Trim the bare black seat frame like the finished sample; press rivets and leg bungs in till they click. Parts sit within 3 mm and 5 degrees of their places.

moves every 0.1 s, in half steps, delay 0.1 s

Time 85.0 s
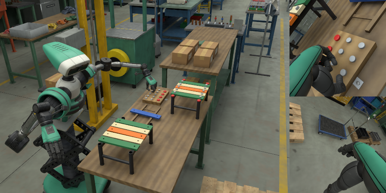C529 R390717517500600500551500414096t515488623i521606624m504606625r487607622l472604602e324731556 L510783788500600500435500576014t517474606i518432607m506457574r490460566l478461559e418717790

L498528501t500498500i500502500
L500514500t500495500i500505500
L500506500
Li500504500
Li500504500
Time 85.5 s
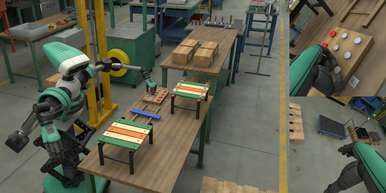C529 R390717517500600500551500414096t515488623i521606624m504606625r487607622l472604602e324731556 L510787788500600500435500576008t517469606i518437607m506457574r490460566l478461559e419718789

Lt500498500i500504500
Lt500498500i500504501
L498502501t500501500i500501500
L498502501t501498499i501502499m500500499r500500498l501500499
Lt501496497i501504497m500500497r500500497l501500497
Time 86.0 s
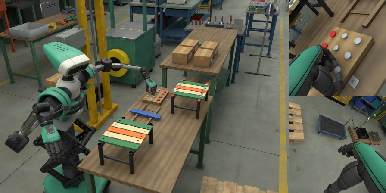C529 R390717517500600500551500414096t515488623i521606624m504606625r487607622l472604602e324731556 L510787788500600500435500576006t517469606i518439607m506457574r490460566l479461559e419718789

Lt501495498
Lt501494498i501506498m500500497r500500497
L500494500m500500497r500500497l501500498
L500486500m500500497l501500498
L500480500t500495498m500500497r500500497l500500498
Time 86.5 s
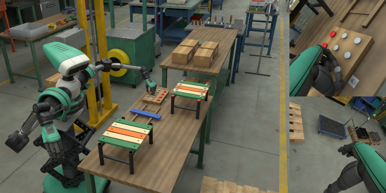C529 R390717517500600500551500414096t515488623i521606624m504606625r487607622l472604602e324731556 L510786788500600500435500576005t518468606i519440608m506456569r490460561l479460555e418718790

L500476500m500500497l500500498
L500472500
L500468500m500500497r500499497l500499498
L499456498
L499444491
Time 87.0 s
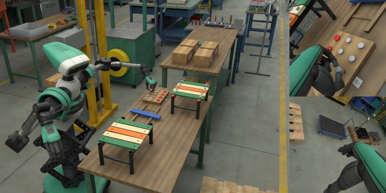C529 R390717517500600500551500414096t515488623i521606624m504606625r487607622l472604602e324731556 L510778788500600500435500576005t518468606i519440608m506456565r490459558l479460553e416716791

L496446459m500499498r499499499l500499499
L493454422
L491462402500502500500
L492468396r500499499l500499499
L491474395498502501500
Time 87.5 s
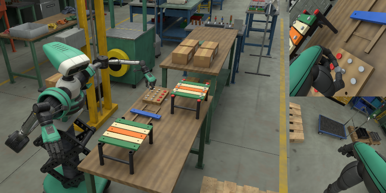C529 R390717517500600500551500414096t515488623i521606624m504606625r487607622l472604602e324731556 L508766768500600501435500576005t518468606i519440608m506455563r490459557l478458551e412713793

L489474396
L487472397
L485472396500502500500
L480472397
L479472398498502501500
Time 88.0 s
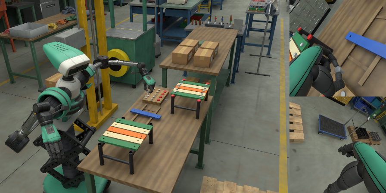C529 R390717517500600500551500414096t515488623i521606624m504606625r487607622l472604602e324731556 L504759739500600501436499577005t518468606i519440608m506455563r490458556l478458551e414713792

L477472399e523494491
L474472399497502499500e525494487
L471470401499502498500
L466474402
L466472402
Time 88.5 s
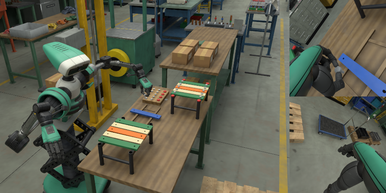C529 R390717517500600500551500414096t515488623i521606624m504606625r487607622l472604602e324731556 L497751712500600500437500578005t518468606i519440608m506455563r490458556l478458551e422712788

L465472403498502501500
L460472404
L457472406500502500500
L455472407
L453474406500502500500
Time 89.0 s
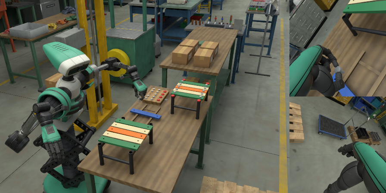C529 R390717517500600500551500414096t515488623i521606624m504606625r487607622l472604602e324731556 L486744686500600500438500578005t518468606i519440608m506455563r490458556l478458551e434712779

L450478406e550488449
L451482408e547484445
L446486408500502500500
L443492410
L442496412498502501500
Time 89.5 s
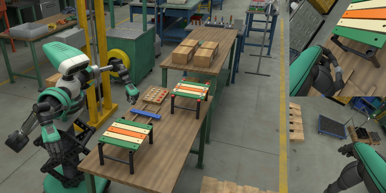C529 R390717517500600500551500414096t515488623i521606624m504606625r487607622l472604602e324731556 L472739660500600501439499579005t518468606i519440608m506455563r490458556l478458551e447709762

L439498411
L435500413e534486418
L437502419499502498500e528484420
L452512441
L469520463
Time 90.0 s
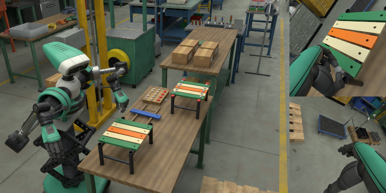C529 R390718517500600500551500414096t515488623i521606624m504606625r487607622l472604602e324731556 L456740639500600500440500580005t518468606i519440608m506455563r490458556l478458551e455707742

L486514483
L495504496
hold
hold
L507508500
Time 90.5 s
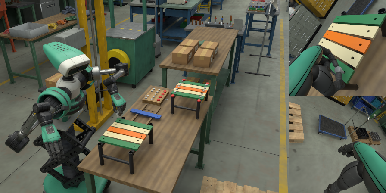C529 R390717517500600500551500414096t515488623i521606624m504606625r487607622l472604602e324731556 L454742636500600500440500580005t518468606i519440608m506455563r490458556l478458551e456708739

L512514499498500501500
L514518500496500501500
L512518499
L507520500497500499500
L503518501
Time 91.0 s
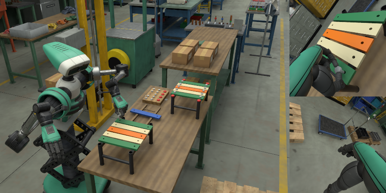C529 R390717517500600500551500414096t515488623i521606624m504606625r487607622l472604602e324731556 L457747636500600497440502580005t518468606i519440608m506455563r490458556l478458551e456711741

L498520501
L500522500
L500520500
L500516500
L498510501
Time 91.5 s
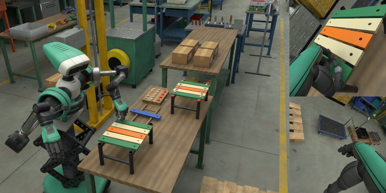C529 R390717517500600500551500414096t515488623i521606624m504606625r487607622l472604602e324731556 L457752636500600497440502580005t518468606i519440608m506455563r490458556l478458551e456714741

hold
hold
L500498500t501497498i501505497r500499500
L500496500t500499499i500502499
Lt500501500i500499500r500501500
L501492502t500502500r500501500
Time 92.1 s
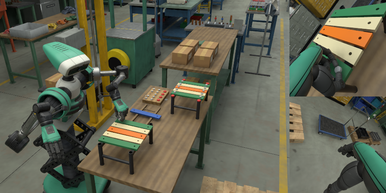C529 R390717517500600500551500414096t515488623i521606624m504606625r487607622l472604602e324731556 L457753636500600497440502580005t518468606i519439608m506455563r490457556l478458551e456714741

L502474506t500503500i500498500
L507456517t500503500i500497500e496474515
L520458547t499505500i499494500m500500502r500500501l500501501
L534468578t499503500m500501506r500502503
L540482594501502502500i499497500r500501506l500501504
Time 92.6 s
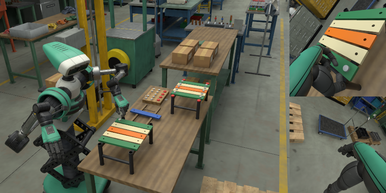C529 R390717517500600500551500414096t515488623i521606624m504606625r487607622l472604602e324731556 L460745643500600497440503580013t517473606i518434608m506456564r490459557l478458551e452710751

L543490597m500500506r500501504l501502506
L543500597m500500506r500500503
L541506595r500500502l500500503e443500583
L541514595502502499500m500500503r500500502l500500502
L541520595r500500502
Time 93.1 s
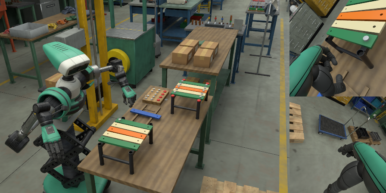C529 R390717517500600500551500414096t515488623i521606624m504606625r487607622l472604602e324731556 L472744669500600497441502581014t517474606i517432608m506456573r490460563l478460557e438712774

L542526593r500500502
L541528591r500500502l501500501
L541532591r500500502
L541532591503500501500
L541532591
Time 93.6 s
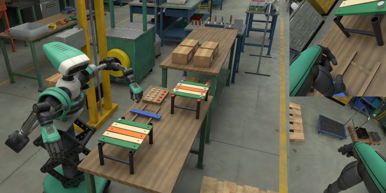C529 R390717517500600500551500414096t515488623i521606624m504606625r487607622l472604602e324731556 L483752695500600498442502581014t517474606i517432608m506456574r490460566l479460559e423713787

L539532592l500501500
L539532592500502500500
L541532591
L541534591
L541534591502500499500
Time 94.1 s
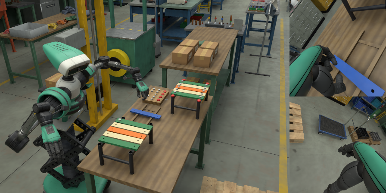C529 R390717517500600500551500414096t515488623i521606624m504606625r487607622l472604602e324731556 L494761720500600498442501582014t517474606i517432608m506456574r490460566l479461559e414713792

L541532591
L540532594502502499500
L539532592
L541532591
L541532591503500501500
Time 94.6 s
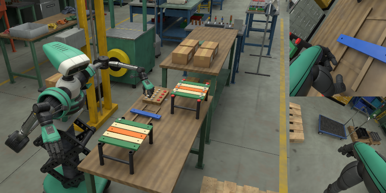C529 R390717517500600500551500414096t515488623i521606624m504606625r487607622l472604602e324731556 L505770745500600499443501582014t517474606i517432608m506456574r490460566l479461559e415714792

L541532591e525504487
L540536589502502499500e529508482
L538536583
L526540562
L517534539
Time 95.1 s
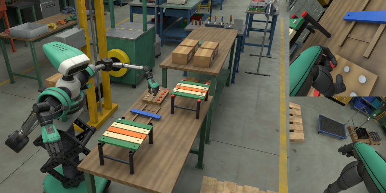C529 R390717517500600500551500414096t515488623i521606624m504606625r487607622l472604602e324731556 L515780769500600499444501583014t517474606i517432608m506456574r490460566l479461559e423718786

L508520519
hold
hold
hold
hold
